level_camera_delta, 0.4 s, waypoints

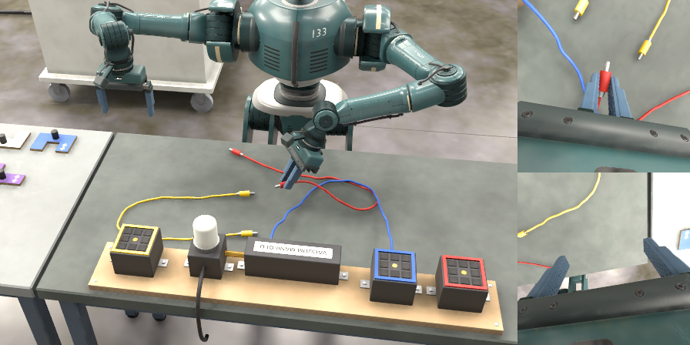R -349 931 1330, 0 100 0, -99 0 14, 110. L 54 1097 1232, -44 88 -16, -36 -1 93, 14. Base. Camera 1185, -1 65 76, 100 2 0

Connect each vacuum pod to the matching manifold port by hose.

R500499500500500500500 L631501437501455500486 B500500500
